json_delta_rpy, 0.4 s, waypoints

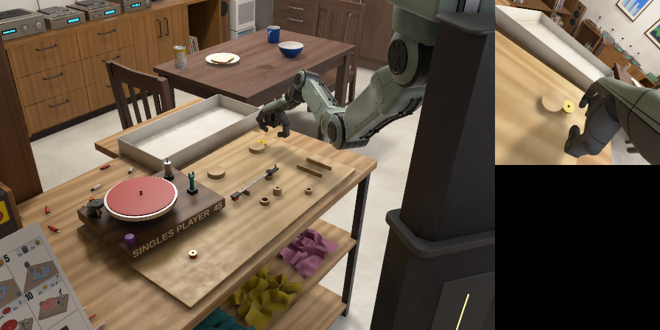R 793 54 60, -1 -1 -100, 85 53 -1, 28, tips 21 24 129, 22 89 130, 8 52 90, -13 48 80. Base. Camera -682 571 869, 82 -23 -52, -27 -96 0

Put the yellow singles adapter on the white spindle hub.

{"arm": {"position": {"x": 22.2, "y": 38.5, "z": -7.6}, "rotation": {"roll": 0.5, "pitch": -0.3, "yaw": 7.3}, "thumb": {"thumb_x": 0.3, "thumb_y": -0.6, "thumb_z": 0.1}, "index": {"index_x": -0.3, "index_y": 0.0, "index_z": -0.4}, "middle": {"middle_x": -0.2, "middle_y": 0.2, "middle_z": 0.3}, "ring": {"ring_x": 0.0, "ring_y": 0.0, "ring_z": 0.1}}}
